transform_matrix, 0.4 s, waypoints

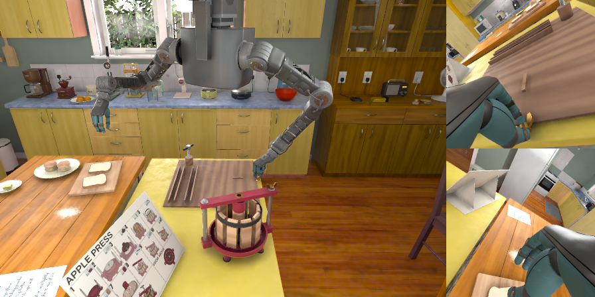R 391 -398 1202, 1 1 -100, 94 34 1, 36, tips 15 22 124, 24 72 126, 6 72 125, -10 40 66. L -51 238 882, 8 -6 -100, -78 62 -10, 0, tips 15 -37 124, 16 -59 126, 6 -44 68, -10 -40 60. Base. Camera 1208 697 1692, -79 -43 -44, -48 88 0
right matrix: -0.339 0.941 0.009 0.391 0.941 0.339 0.011 -0.398 0.007 0.012 -1.000 1.202; gripper: 0.036; thumb: 0.015 0.022 0.124; index: 0.024 0.072 0.126; middle: 0.006 0.072 0.125; ring: -0.010 0.040 0.066
left matrix: -0.627 -0.775 0.076 -0.051 -0.779 0.624 -0.061 0.238 0.000 -0.097 -0.995 0.882; gripper: 0.000; thumb: 0.015 -0.037 0.124; index: 0.016 -0.059 0.126; middle: 0.006 -0.044 0.068; ring: -0.010 -0.040 0.060
base: 0.000 0.000 0.000

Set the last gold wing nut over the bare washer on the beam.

right index: 0.023 0.073 0.126
left matrix: -0.628 -0.775 0.073 -0.052 -0.778 0.625 -0.058 0.239 -0.001 -0.093 -0.996 0.886; thumb: 0.016 -0.048 0.121; index: 0.018 -0.046 0.122; middle: 0.006 -0.045 0.063; ring: -0.010 -0.042 0.056
